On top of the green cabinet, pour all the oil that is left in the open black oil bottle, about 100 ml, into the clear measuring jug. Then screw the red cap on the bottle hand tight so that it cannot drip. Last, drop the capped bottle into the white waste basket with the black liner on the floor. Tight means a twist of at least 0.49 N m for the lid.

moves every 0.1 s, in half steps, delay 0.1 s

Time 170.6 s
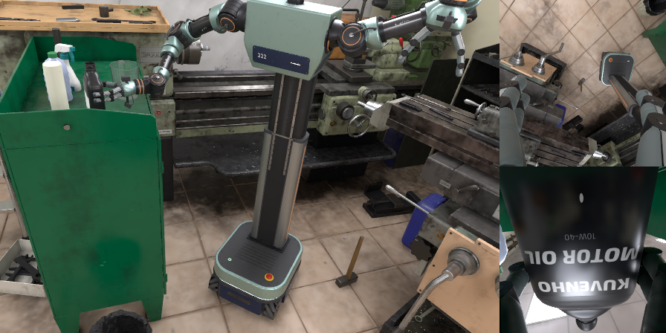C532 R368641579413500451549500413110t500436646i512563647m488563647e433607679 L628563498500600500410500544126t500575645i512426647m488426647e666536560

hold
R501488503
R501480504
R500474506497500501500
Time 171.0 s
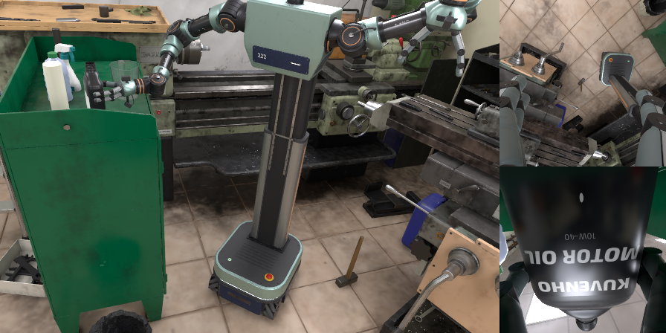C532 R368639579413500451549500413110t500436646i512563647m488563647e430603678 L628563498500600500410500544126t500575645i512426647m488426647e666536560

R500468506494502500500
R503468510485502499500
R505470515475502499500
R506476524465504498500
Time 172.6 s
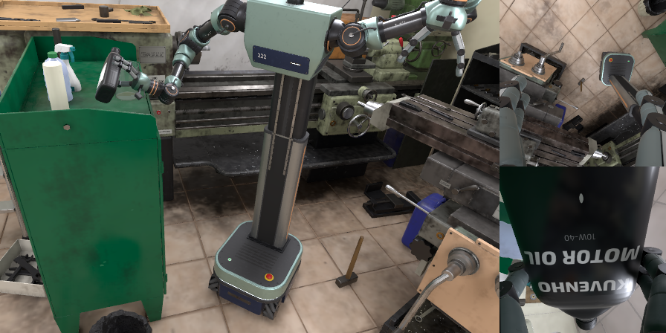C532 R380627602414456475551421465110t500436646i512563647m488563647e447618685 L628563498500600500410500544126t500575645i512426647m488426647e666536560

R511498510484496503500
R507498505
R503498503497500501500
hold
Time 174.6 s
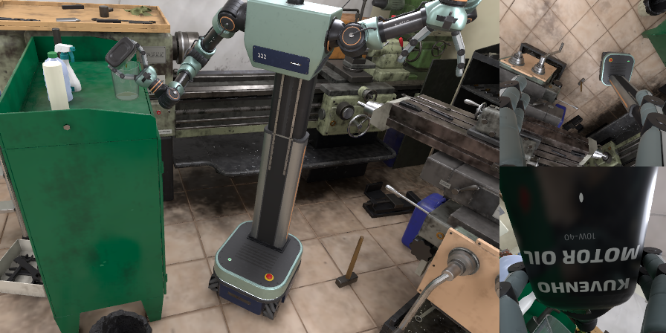C532 R388614612426435514562440550110t500436646i512563647m488563647e453630677 L628563498500600500410500544126t500575645i512426647m488426647e666536560

R505482517467498509500
R504482518468498507500
R502484518468500505500
R501486520466502505500
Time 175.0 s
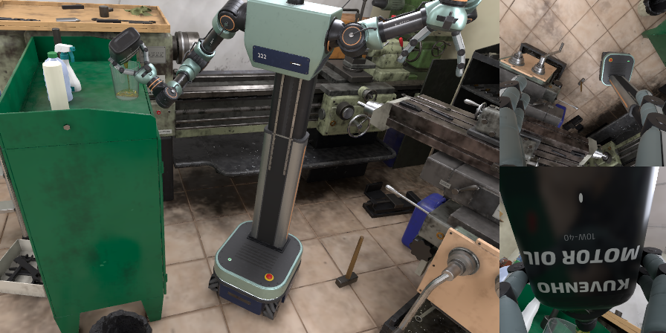C532 R389611616428436527564455562110t500436645i512562647m488563647e452632674 L628563498500600500410500544126t500575645i512426647m488426647e666536560

R501486522464502504500
R499488519467500503500
R498488516472500501500
R500492513481500499500
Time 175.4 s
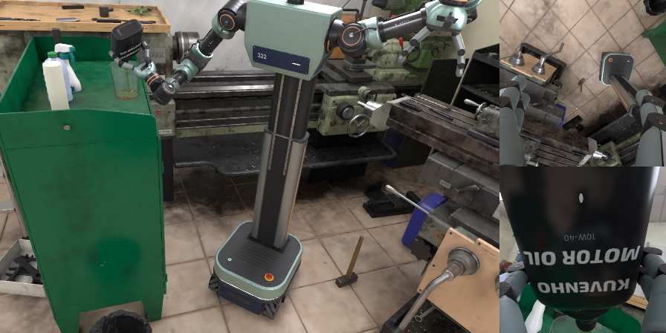C532 R389609620430443543565473571110t500436645i512563647m488563647e450632670 L628563498500600500410500544126t500575645i512426647m488426647e666536560

R500494511487500500500
hold
hold
hold
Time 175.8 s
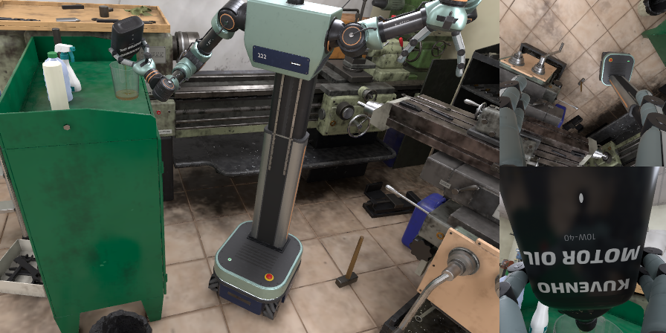C532 R389608621430447547565479573110t500436645i512563647m488563647e449632670 L628563498500600500410500544126t500575645i512426647m488426647e666536560

hold
hold
hold
hold
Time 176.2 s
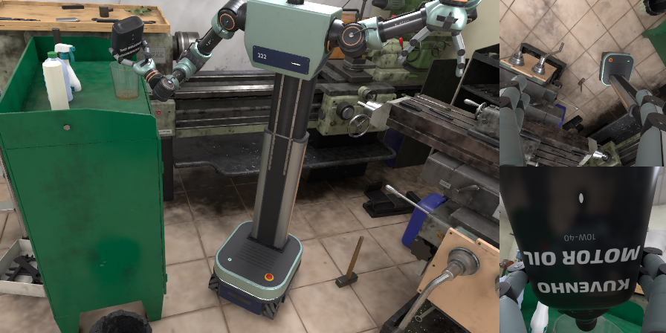C532 R389608621430447547565479573110t500436645i512563647m488563647e449632670 L628563498500600500410500544126t500575645i512426647m488426647e666536560

hold
hold
hold
hold
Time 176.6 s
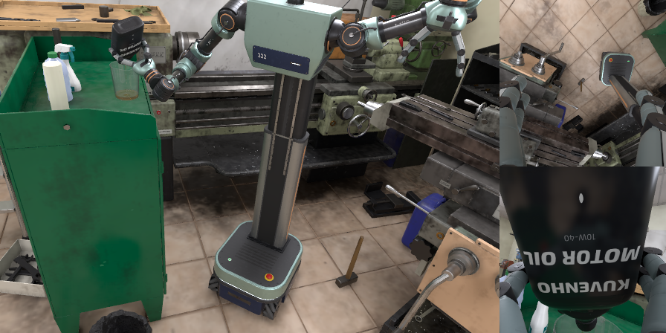C532 R389608621430447547565478573110t500436645i512563647m488563647e449632670 L628563498500600500410500544126t500575645i512426647m488426647e666536560

hold
hold
hold
hold
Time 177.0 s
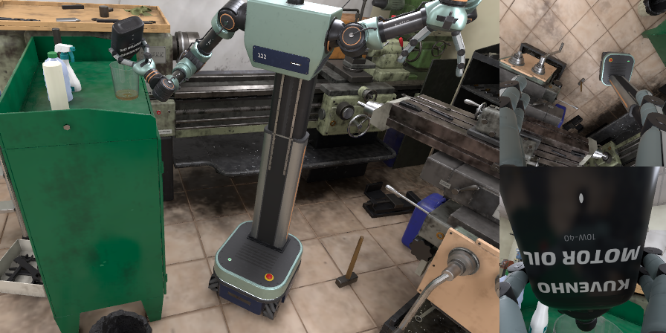C532 R389608621430447547565478573110t500436645i512563647m488563647e449632670 L628563498500600500410500544126t500575645i512426647m488426647e666536560

hold
hold
R501498504
hold
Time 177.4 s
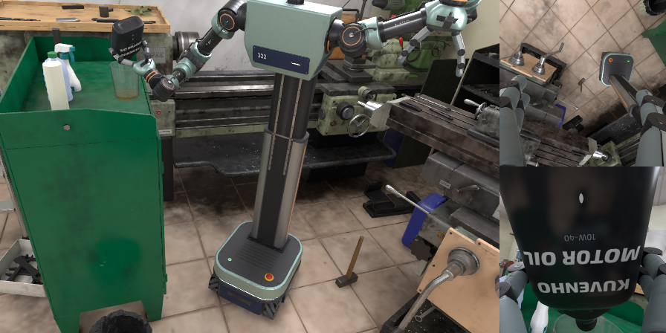C532 R389608621430447547565478573110t500436645i512563647m488563647e449631670 L628563498500600500410500544126t500575645i512426647m488426647e666536560

hold
hold
hold
hold
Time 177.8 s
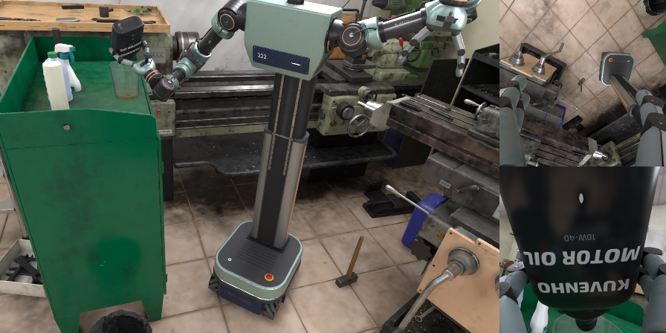C532 R389608621430447547565478573110t500436645i512563647m488563647e449631670 L628563498500600500410500544126t500575645i512426647m488426647e666536560

hold
hold
hold
hold
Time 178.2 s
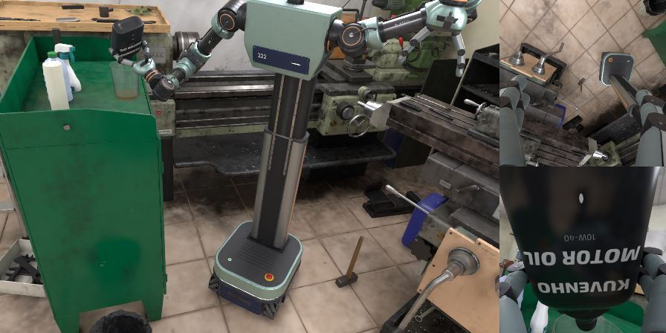C532 R389608621430447547565478573110t500436645i512563647m488563647e449631670 L628563498500600500410500544126t500575645i512426647m488426647e666536560

hold
hold
hold
hold
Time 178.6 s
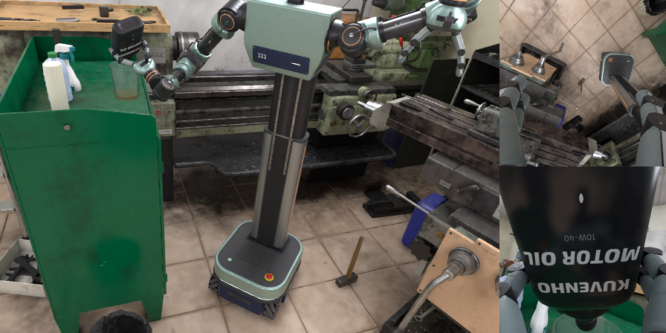C532 R389608621430447547565478573110t500436645i512563647m488563647e449631670 L628563498500600500410500544126t500575645i512426647m488426647e666536560

hold
hold
hold
hold
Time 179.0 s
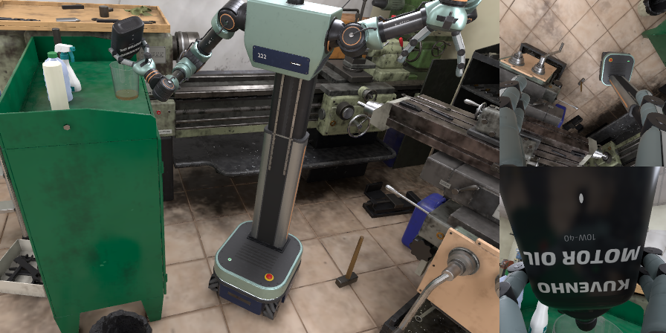C532 R389608621430447547565478573110t500436645i512563647m488563647e449631670 L628563498500600500410500544126t500575645i512426647m488426647e666536560

hold
hold
hold
hold
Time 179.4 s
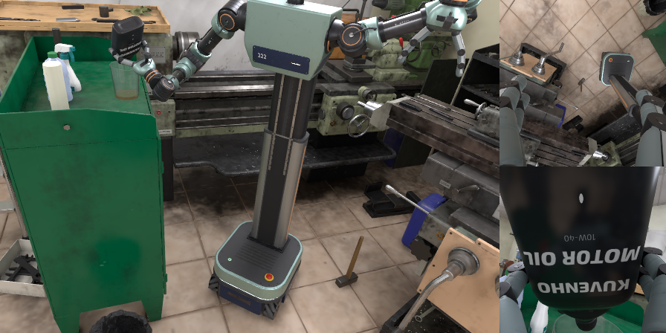C532 R389608621430447547565478573110t500436645i512563647m488563647e449631670 L628563498500600500410500544126t500575645i512426647m488426647e666536560

hold
hold
hold
hold
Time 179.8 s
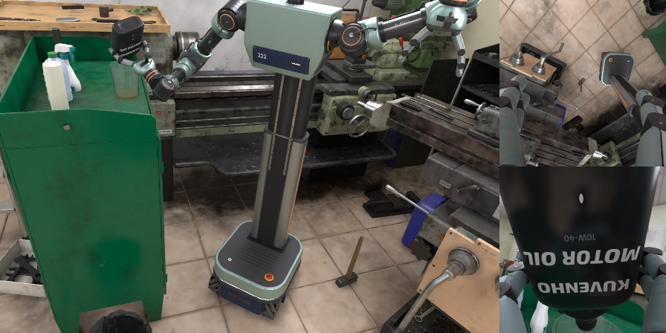C532 R389608621430447547565478573110t500436645i512563647m488563647e449631670 L628563498500600500410500544126t500575645i512426647m488426647e666536560

hold
hold
hold
hold
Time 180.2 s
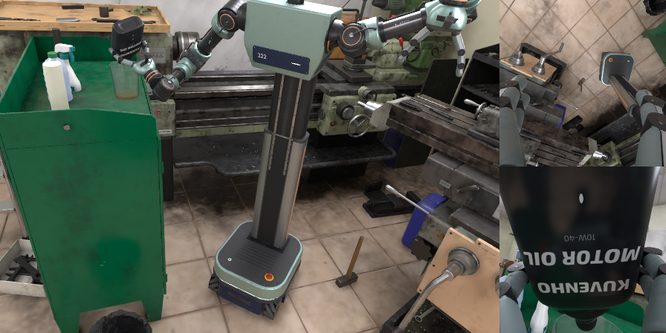C532 R389608621430447547565478573110t500436645i512563647m488563647e449631670 L628563498500600500410500544126t500575645i512426647m488426647e666536560

hold
hold
hold
hold
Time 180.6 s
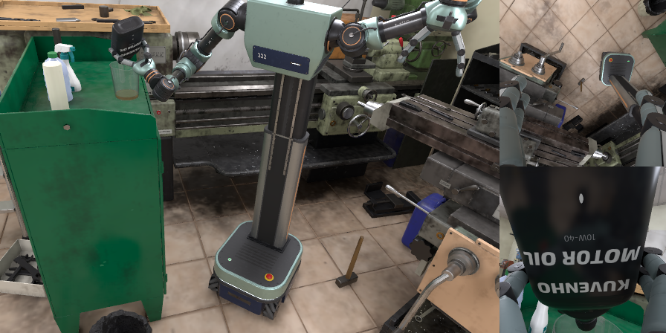C532 R389608621430447547565478573110t500436645i512563647m488563647e449631670 L628563498500600500410500544126t500575645i512426647m488426647e666536560

hold
hold
hold
hold
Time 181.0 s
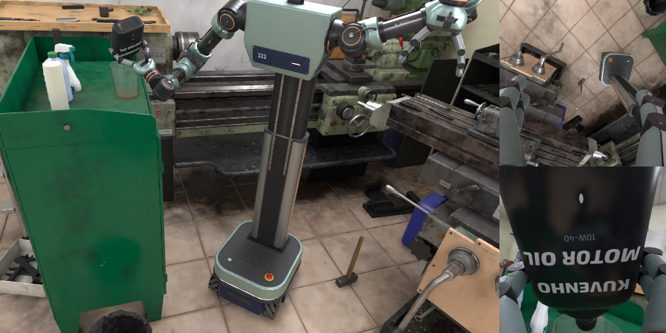C532 R389608621430447547565478573110t500436645i512563647m488563647e449631670 L628563498500600500410500544126t500575645i512426647m488426647e666536560

hold
hold
hold
hold
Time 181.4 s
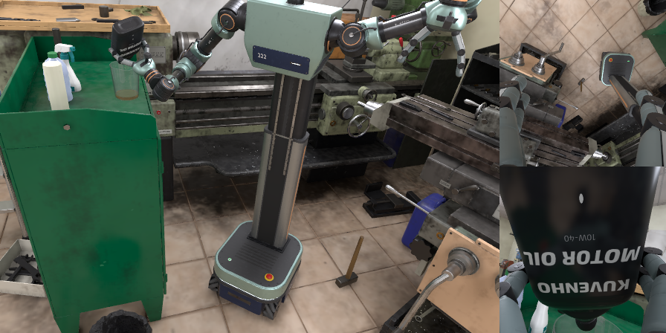C532 R389608621430447547565478573110t500436645i512563647m488563647e449631670 L628563498500600500410500544126t500575645i512426647m488426647e666536560

hold
hold
hold
hold
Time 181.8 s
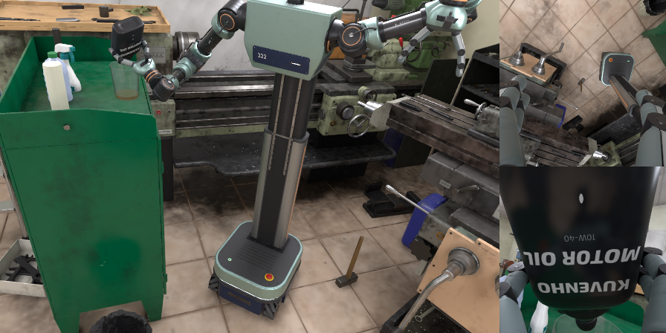C532 R389608621430447547565478573110t500436645i512563647m488563647e449631670 L628563498500600500410500544126t500575645i512426647m488426647e666536560

hold
hold
hold
hold
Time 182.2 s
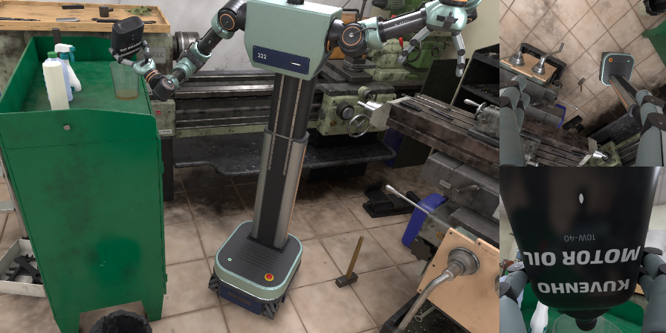C532 R389608621430447547565478573110t500436645i512563647m488563647e449631670 L628563498500600500410500544126t500575645i512426647m488426647e666536560

hold
hold
hold
hold
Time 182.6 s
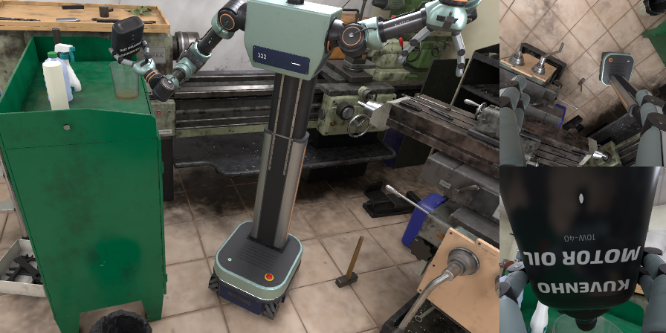C532 R389608621430447547565478573110t500436645i512563647m488563647e449631670 L628563498500600500410500544126t500575645i512426647m488426647e666536560

hold
hold
hold
hold
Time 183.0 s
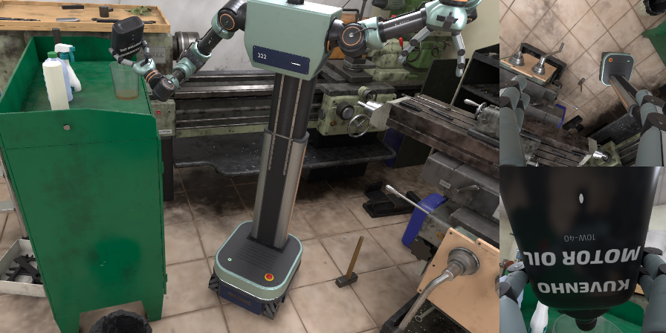C532 R389608621430447547565478573110t500436645i512563647m488563647e449631670 L628563498500600500410500544126t500575645i512426647m488426647e666536560

hold
hold
hold
hold
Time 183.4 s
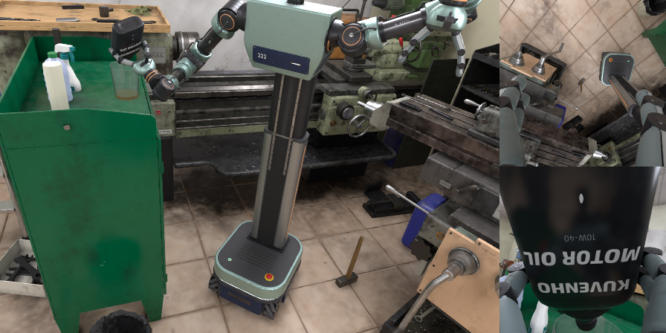C532 R389608621430447547565478573110t500436645i512563647m488563647e449631670 L628563498500600500410500544126t500575645i512426647m488426647e666536560

hold
hold
hold
hold
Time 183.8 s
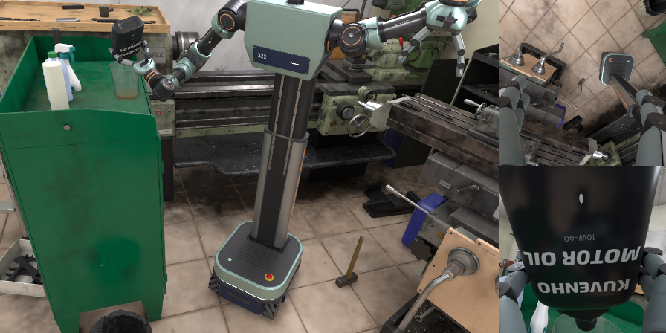C532 R389608621430447547565478573110t500436645i512563647m488563647e449631670 L628563498500600500410500544126t500575645i512426647m488426647e666536560

hold
hold
hold
hold
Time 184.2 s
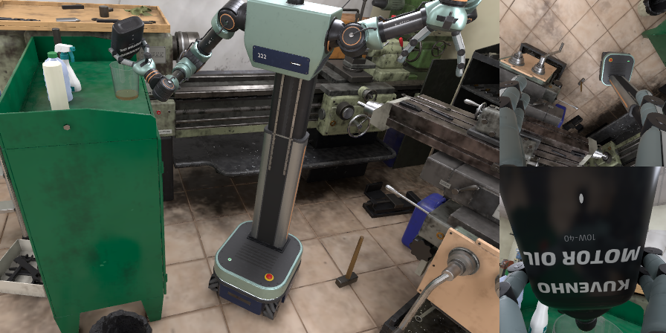C532 R389608621430447547565478573110t500436645i512563647m488563647e449631670 L628563498500600500410500544126t500575645i512426647m488426647e666536560

hold
hold
hold
hold
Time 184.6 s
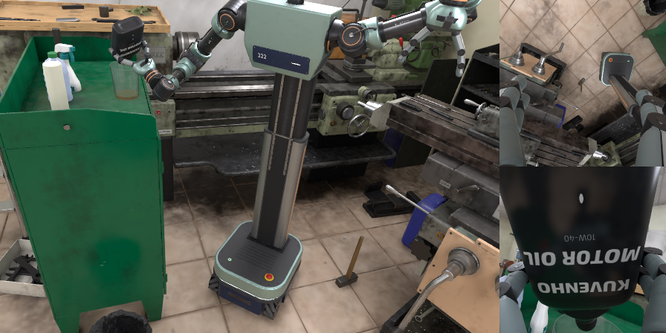C532 R389608621430447547565478573110t500436645i512563647m488563647e449631670 L628563498500600500410500544126t500575645i512426647m488426647e666536560

hold
hold
hold
hold
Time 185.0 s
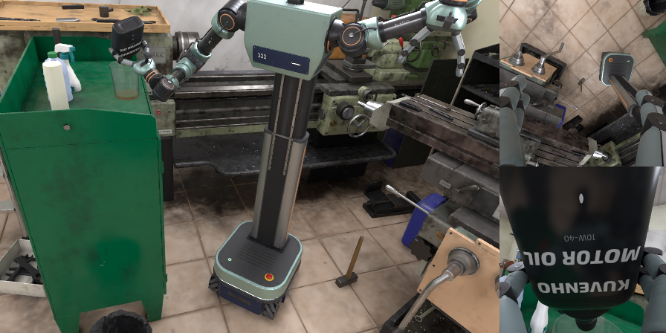C532 R389608621430447547565478573110t500436645i512563647m488563647e449631670 L628563498500600500410500544126t500575645i512426647m488426647e666536560

hold
hold
hold
hold
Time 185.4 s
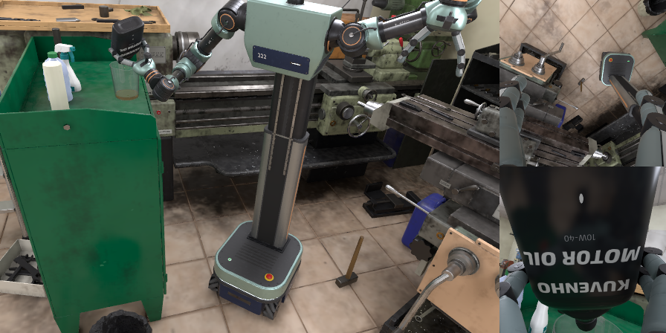C532 R389608621430447547565478573110t500436645i512563647m488563647e449631670 L628563498500600500410500544126t500575645i512426647m488426647e666536560

hold
hold
hold
hold
